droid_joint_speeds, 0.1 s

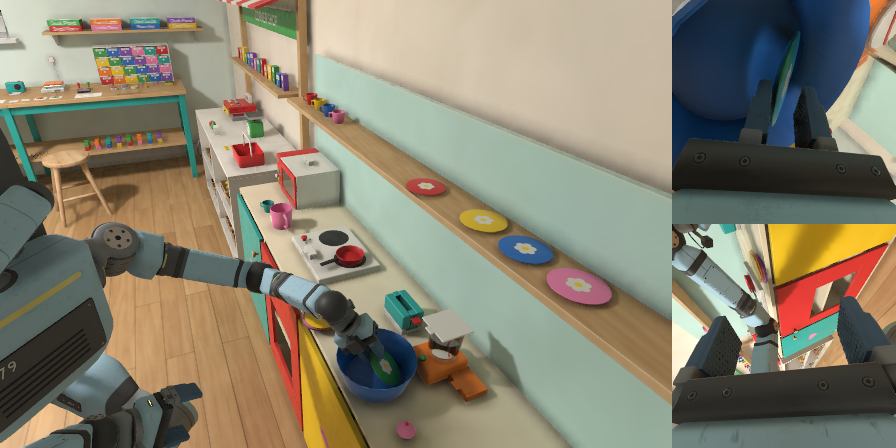R joints 113 18 -127 129 -7 -35 28, 441 59 102, 39 82 -42, -18 -38 -91, 94. L joints 51 40 -39 92 33 -86 -45, 740 387 73, 58 17 -80, 77 22 60, 25. Torso joints 9. Camera 932 -342 872, -33 80 -50, 92 38 1

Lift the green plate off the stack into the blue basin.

[0.00, 0.00, 0.00, 0.00, 0.00, 0.00, 0.00, 0.00, 0.04, -0.02, 0.01, -0.08, 0.07, -0.04, -0.04, 0.68, 0.000]
